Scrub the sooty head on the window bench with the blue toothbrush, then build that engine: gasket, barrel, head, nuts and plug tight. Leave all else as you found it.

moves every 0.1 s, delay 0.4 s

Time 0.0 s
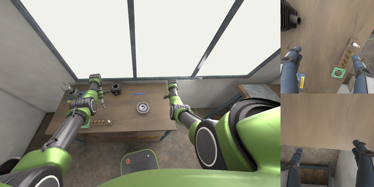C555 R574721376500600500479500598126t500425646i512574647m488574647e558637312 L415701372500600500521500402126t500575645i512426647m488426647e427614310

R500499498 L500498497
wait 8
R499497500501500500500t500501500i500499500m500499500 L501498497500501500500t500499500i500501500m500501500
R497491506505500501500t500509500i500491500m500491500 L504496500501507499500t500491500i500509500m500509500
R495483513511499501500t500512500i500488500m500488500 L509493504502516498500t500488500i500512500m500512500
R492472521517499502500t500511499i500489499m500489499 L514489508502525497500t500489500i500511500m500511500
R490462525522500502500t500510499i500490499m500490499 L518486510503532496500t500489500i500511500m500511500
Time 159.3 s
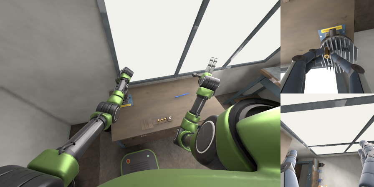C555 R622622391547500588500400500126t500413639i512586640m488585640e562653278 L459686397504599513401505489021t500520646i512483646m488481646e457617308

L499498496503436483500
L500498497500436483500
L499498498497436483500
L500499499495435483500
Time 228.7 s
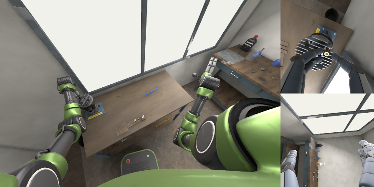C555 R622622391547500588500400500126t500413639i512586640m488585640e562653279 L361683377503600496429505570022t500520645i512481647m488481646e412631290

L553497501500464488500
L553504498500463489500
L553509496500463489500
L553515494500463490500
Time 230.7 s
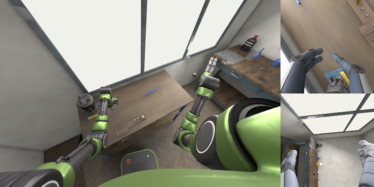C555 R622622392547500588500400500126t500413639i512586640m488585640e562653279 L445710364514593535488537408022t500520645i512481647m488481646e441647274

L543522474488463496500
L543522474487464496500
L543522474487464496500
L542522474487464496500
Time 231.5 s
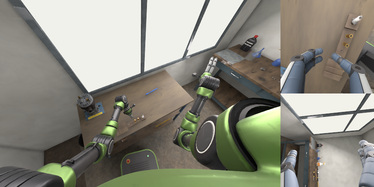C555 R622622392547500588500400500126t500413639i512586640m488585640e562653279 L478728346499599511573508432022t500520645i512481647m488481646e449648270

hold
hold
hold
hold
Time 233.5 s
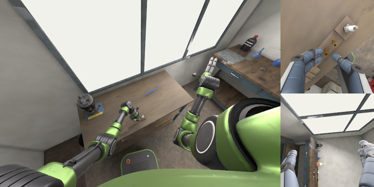C555 R622622392547500588500400500126t500413639i512586640m488585640e562653279 L487740340500600500589500455022t500520645i512481647m488481646e452647272

hold
hold
Lt500495500i500505500m500504500
hold
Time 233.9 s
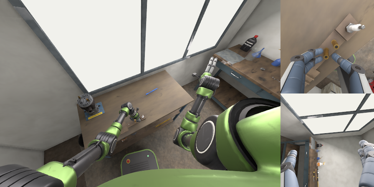C555 R622622392547500588500400500126t500413639i512586640m488585640e562653279 L487743340500600500589500455022t500520645i512481647m488481646e452647273

Lt500495500i500505500m500504500
Lt500495500i500505500m500504500
Lt500495500i500505500m500504500
Lt500495500i500505500m500504500
Lt500498500i500505500m500504500
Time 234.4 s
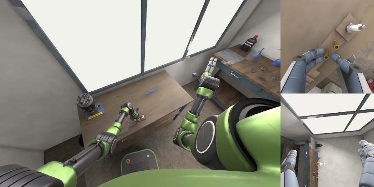C555 R622622392547500588500400500126t500413639i512586640m488585640e562653279 L487743340500600500589500455014t500516645i512485647m488484646e452647273

Li500501499m500501499
Lt500496498i500503499m500503499
Lt500493497i500503498m500504498
Li500504498
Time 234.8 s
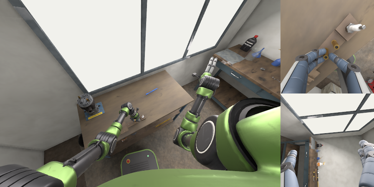C555 R622622392547500588500400500126t500413639i512586640m488585640e562653279 L487743340500600500589500455005t500512646i512490647m488488647e452647273

Li500505498m500504498
Lm500504499
hold
hold
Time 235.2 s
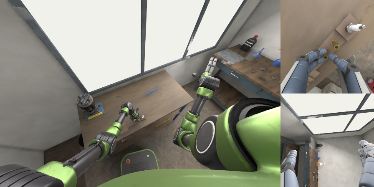C555 R622622392547500588500400500126t500413639i512586640m488585640e562653279 L487743340500600500589500455002t500509645i512491646m488489646e452647273

L500496499
L500493499
L499487499
L499483498
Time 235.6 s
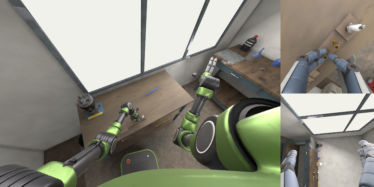C555 R622622392547500588500400500126t500413639i512586640m488585640e562653279 L487743340500600500589500455002t500509645i512491646m488489646e452647273

L499481499
L499483499
L499488499
hold
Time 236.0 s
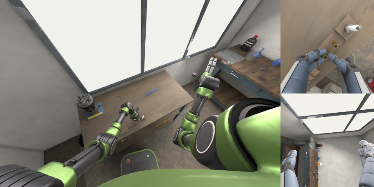C555 R622622392547500588500400500126t500413639i512586640m488585640e562653279 L487738340500600501589500455002t500509645i512491646m488489646e452648271

hold
hold
L490493505500495501500
L480486511499488501500
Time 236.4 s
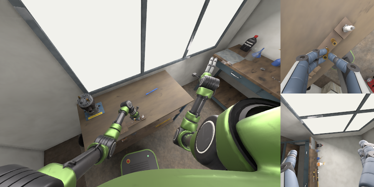C555 R622622392547500588500400500126t500413639i512586640m488585640e562653279 L487734340500600500589500455002t500509645i512491646m488489646e451649269

L467477519499481501500
L459471524499476501500
L454467527500473501500
L452466527500471502500
L451465526500471502500
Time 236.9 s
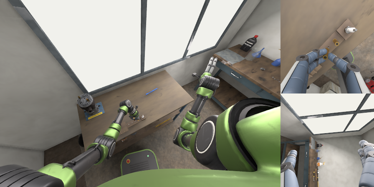C555 R622622392547500588500400500126t500413639i512586640m488585640e562653279 L481731344499600499594501466002t500509645i512491646m488489646e449649269

L451464526500471502500
L451464526500471502500
L451464525501470501500
L450464524501470501500
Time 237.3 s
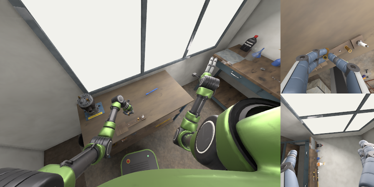C555 R622622392547500588500400500126t500413639i512586640m488585640e562653279 L465719354498600498600502499002t500509645i512491646m488489646e444649269

L450464523501470501500
L449464523501470501500
L450464522501470501500
L449464521501470501500
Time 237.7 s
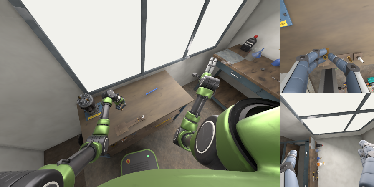C555 R622622392547500588500400500126t500413639i512586640m488585640e562653279 L450708362497600498595503530002t500509645i512491646m488489646e439648271

L448465520500470501500
L446466519501469500500
L445468518501469500500
L444470516501469500500
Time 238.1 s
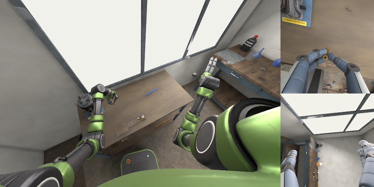C555 R622622392547500588500400500126t500413639i512586640m488585640e562653279 L431694371497600497575504566002t500509645i512491646m488489646e434645276

L442473515501469500500
L440478512501468499500
L438485509501468499500
L437492506501469500500
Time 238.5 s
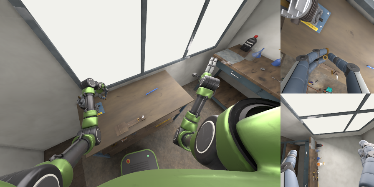C555 R622622391547500588500400500126t500413639i512586640m488585640e562653279 L414684378499600497549503587002t500509645i512491646m488489646e428641282

L439499503501472501500
L446504501502476501500
L457506499502481501500
L474504499501488501500
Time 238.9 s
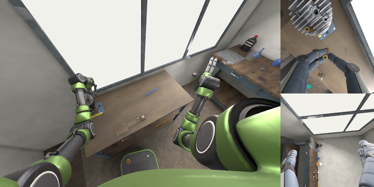C555 R622622391547500588500400500126t500413639i512586640m488585640e562653279 L390677383501600498508502600002t500509645i512491646m488489646e420636287

hold
L497499499
L500499499
hold
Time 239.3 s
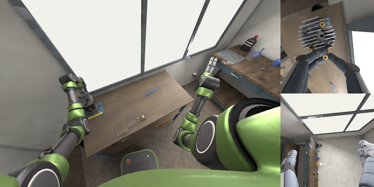C555 R622622391547500588500400500126t500413639i512586640m488585640e562653278 L375679383501600500484501599002t500509645i512491646m488489646e415633289

hold
hold
L501499498t500496499m500505498
hold
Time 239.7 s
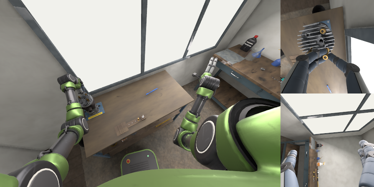C555 R622622391547500588500400500126t500413639i512586640m488585640e562653279 L373679383501600500481501598002t500509645i512491646m488489646e414633289

hold
hold
L500502500498500501500
L500505501497500501500
L500509502496500501500
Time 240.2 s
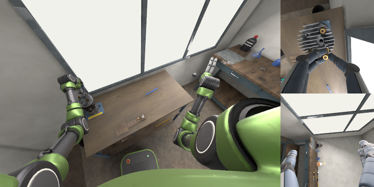C555 R622622391547500588500400500126t500413639i512586640m488585640e562653279 L373679383501600500481501598002t500510645i512491646m488490646e415633289

L500512501496500501500
L500512500
L500511499
L500509498
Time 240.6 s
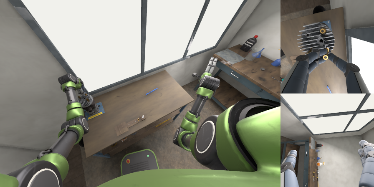C555 R622622391547500588500400500126t500413639i512586640m488585640e562653279 L373680384500600497481503598002t500510645i512491646m488490646e415631290

L500508498
hold
hold
hold
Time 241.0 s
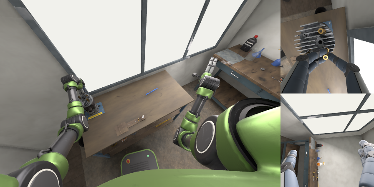C555 R622622391547500588500400500126t500413639i512586640m488585640e562653278 L373685384499600494481506598002t500510645i512491646m488490646e415630291

hold
Lt500497499i500502499m500502499
Lt500499500i500501500m500501500
Lt500502500i500498500m500498500
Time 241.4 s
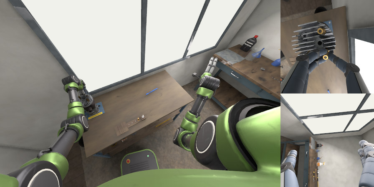C555 R622622391547500588500400500126t500413639i512586640m488585640e562653278 L373687384499600494481506598002t500510645i512491646m488490646e415630291

Lt500503500i500497500m500497500
Lt500504500i500496500m500496500
Lt500506500i500494500m500494500
hold
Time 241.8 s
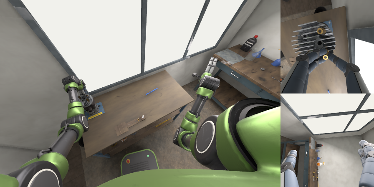C555 R622622391547500588500400500126t500413639i512586640m488585640e562653278 L373686384499600494481506598003t500510645i512490647m488489646e415630291

Lm500498500
hold
Lt500501500
hold
